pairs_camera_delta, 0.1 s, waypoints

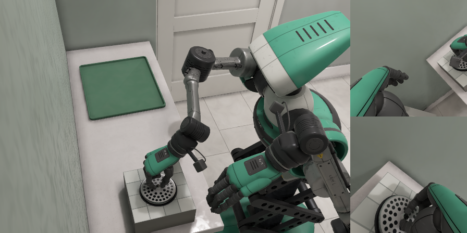R -50 202 1085, -4 71 70, -96 18 -24, 4, tips 16 34 124, 16 59 125, 7 45 63, -10 43 56, -22 42 50. L 136 170 810, -4 70 71, 98 -11 16, 96, tips 15 12 123, 21 -106 124, 4 -106 125, -13 -107 122, -28 -104 102. Base. Camera 1014, 4 -70 -71

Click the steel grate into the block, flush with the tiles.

R: position x=+0 y=+8 z=+8 rotation rx=+0.5 ry=+0.3 rz=-0.3 grip=-4 thumb thumb_x=+1 thumb_y=+15 thumb_z=-5 index index_x=+3 index_y=-14 index_z=-5 middle middle_x=+0 middle_y=-1 middle_z=+0 ring ring_x=+0 ring_y=+0 ring_z=+0 little little_x=+0 little_y=+0 little_z=+0 | L: position x=+0 y=-1 z=+0 | base forward=+0 left=+0 turn_left=+0.0
